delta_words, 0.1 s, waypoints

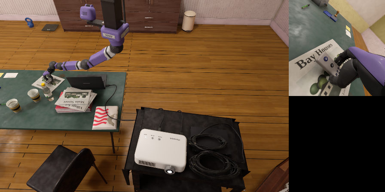R -975 1346 1434, 0 100 0, -98 0 21, 37, tips 15 18 122, 24 70 123, 6 70 123, -8 29 64, -17 31 56. Base. Camera 2128, 1 74 67, 100 -1 0

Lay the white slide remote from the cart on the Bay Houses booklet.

R down 10 tipaway 0 close 14t501518496i499491499m500493498r500500499l501500501 B500500500
